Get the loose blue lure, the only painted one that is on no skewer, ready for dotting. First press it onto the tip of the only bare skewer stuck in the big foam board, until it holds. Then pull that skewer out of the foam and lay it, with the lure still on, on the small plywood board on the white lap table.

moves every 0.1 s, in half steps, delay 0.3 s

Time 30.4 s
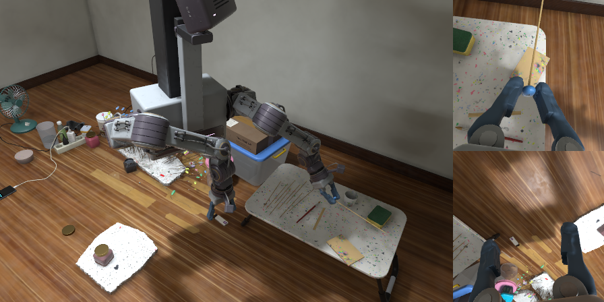C536 R501706441500600500413500450072e455616427 L603714465555572456431508428013e536631468

L530604474
L530608474499502497500
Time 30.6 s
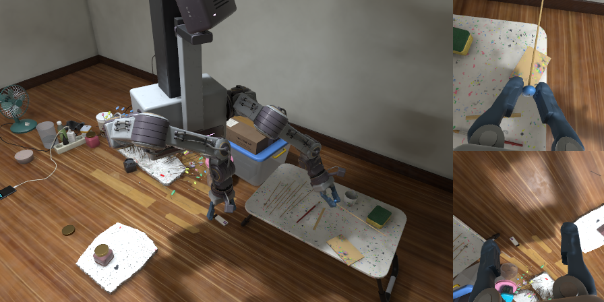C536 R501706441500600500413500450072e455616427 L605718463554572456431508428013e537633467

L528602478
L522594482
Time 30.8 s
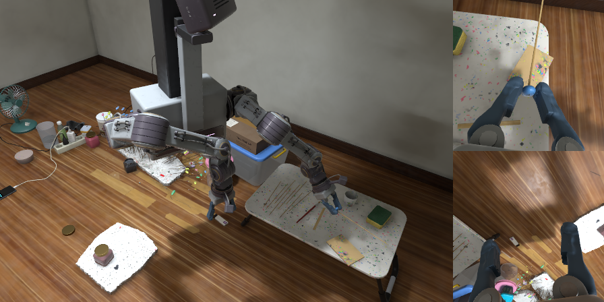C536 R501706441500600500413500450072e455616427 L607727461554572456431508428013e540639467

L514582489
L507572494
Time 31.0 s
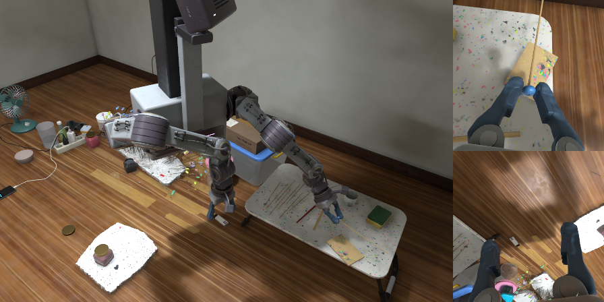C536 R501706441500600500413500450072e455616427 L610736459554571455430508429013e543647468

L503556499e514544518
L499542502e513530515
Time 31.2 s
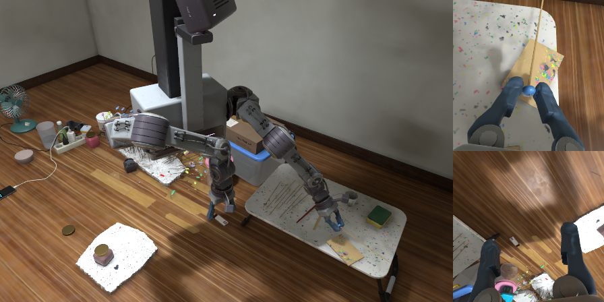C536 R501706441500600500413500450072e455616427 L612746457554571455430508429013e547657471

L499524502
hold
